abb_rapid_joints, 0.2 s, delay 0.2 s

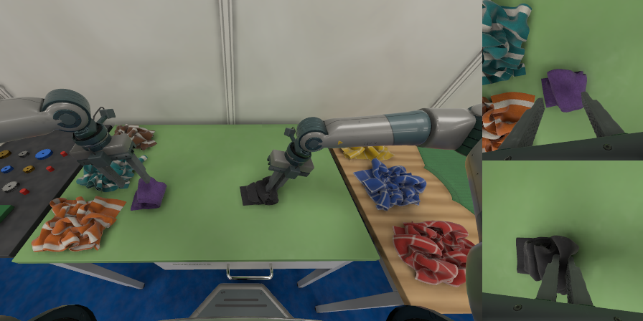R joints 89 42 -104 123 -96 63 -99, 488 -109 826, 0 28 -96, 1 -96 -28, 13. L joints 103 69 -106 128 93 -80 66, 463 342 905, 2 -8 -100, 14 -99 8, 70. Torso joints 648. Base. Head 0 48. Camera 133 0 1371, 67 0 -75, 0 -100 0
T_ROB_R: MoveAbsJ [88.7,42.1,-103.5,123.3,-96.3,62.5,-99.2], vmax, fine, tool0;
T_ROB_R: g_MoveTo 13.1;
T_ROB_L: MoveAbsJ [103.4,69.1,-105.9,127.6,93.3,-80.0,65.9], vmax, fine, tool0;
T_ROB_L: g_MoveTo 69.9;
Set_torso [647.9];
Set_base [0.0,0.0,0.0];
Set_head [0.1,48.0];

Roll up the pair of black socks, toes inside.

T_ROB_R: MoveAbsJ [93.3,33.0,-105.2,122.2,-95.3,73.1,-91.9], vmax, fine, tool0;
T_ROB_R: g_MoveTo 6.1;
